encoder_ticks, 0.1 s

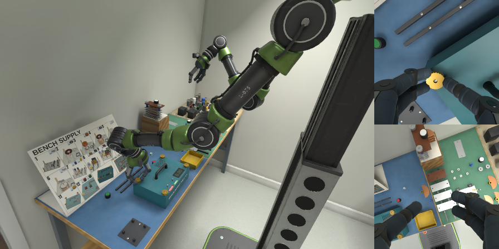R joints 17 12 128 48 -110 110, 534 -266 1243, 37 -4 -93, -26 -96 -6, 42, tips 0 -30 145, 12 29 147, -12 29 146. L joints 10 23 54 27 -106 42, 538 251 896, 1 0 -100, -62 -78 -1, 16, tips 0 17 144, 12 -16 146, -12 -16 146. Torso joints 828. Base. Camera 85 817 1556, 35 -82 -46, -90 -43 9
2238,2183,3501,2590,798,3299,42,0,-30,145,12,29,147,-12,29,146,2159,2306,2660,2351,844,2527,16,0,17,144,12,-16,146,-12,-16,146,828,0,0,2048

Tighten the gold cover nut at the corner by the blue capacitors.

2238,2183,3501,2590,797,3299,42,0,-30,145,12,29,147,-12,29,146,2111,2357,2578,2136,766,2178,1,0,9,141,12,-8,143,-12,-9,143,828,0,0,2048
